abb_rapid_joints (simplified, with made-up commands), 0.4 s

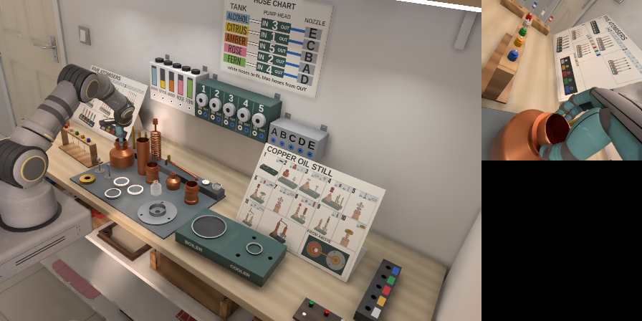R joints -10 50 15 81 28 23 -61, 558 267 881, -1 0 -100, 57 82 0, 39, tips 13 13 104, 20 64 105, 5 64 105. Torso joints 572. Base. Camera -276 -867 1590, 73 48 -49, 59 -81 9
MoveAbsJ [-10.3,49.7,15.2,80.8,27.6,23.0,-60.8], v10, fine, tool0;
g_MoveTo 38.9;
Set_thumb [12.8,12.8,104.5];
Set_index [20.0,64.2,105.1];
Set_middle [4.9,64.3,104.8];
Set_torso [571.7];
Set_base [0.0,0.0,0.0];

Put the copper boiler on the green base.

MoveAbsJ [-12.9,33.8,9.9,79.7,24.0,37.9,-49.3], v300, fine, tool0;
g_MoveTo 23.9;
Set_thumb [14.8,37.8,98.4];
Set_index [18.4,50.2,102.2];
Set_middle [4.8,54.4,101.8];
